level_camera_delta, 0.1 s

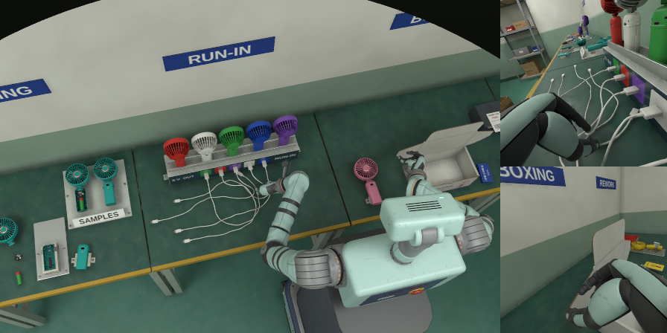R 604 1639 778, -41 62 67, 86 1 52, 14, tips 13 21 105, 13 58 105, 6 37 62. L 81 1833 727, -25 87 43, 87 0 49, 5, tips 12 -26 104, 13 -52 105, 5 -37 62. Base. Camera 1894, 2 91 41, 100 -2 0

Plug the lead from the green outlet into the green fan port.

R500500500500500500501t500500500i500500500m500500499 L489527510501500499501t500500500i500499500m500500500 B500500500
